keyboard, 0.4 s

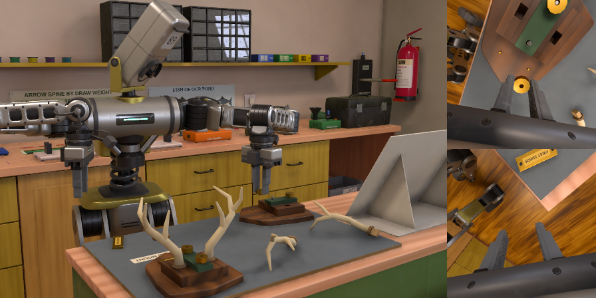R -369 322 1239, -3 100 1, 3 1 -100, 44. L 105 352 1365, -1 100 -1, 72 0 -69, 23. Base. Camera 456, 0 17 99, 100 0 0

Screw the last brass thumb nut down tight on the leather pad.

L> d34 f8 w34 q10 x23
